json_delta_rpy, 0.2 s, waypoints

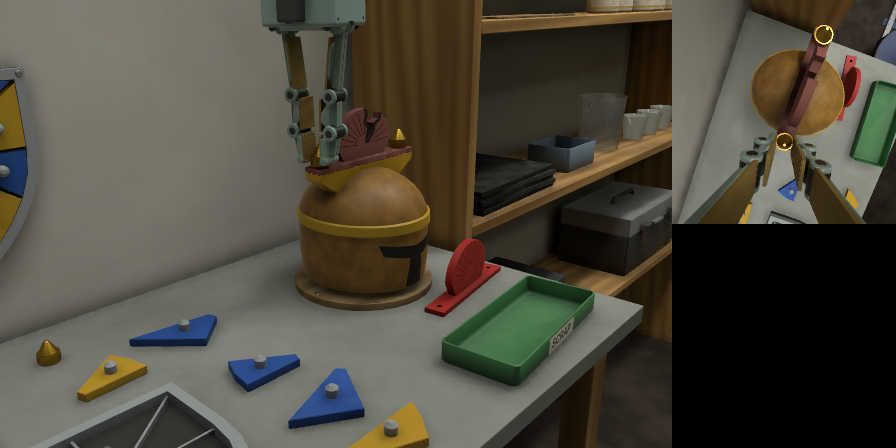R 702 629 239, 0 0 -100, -98 -21 0, 25. Camera 49 1241 420, 68 -67 -32, -71 -71 -3

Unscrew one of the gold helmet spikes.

{"arm": {"position": {"x": -2.2, "y": -0.5, "z": 3.0}, "rotation": {"roll": 0.0, "pitch": 0.0, "yaw": 20.5}, "grip": 0.08}}
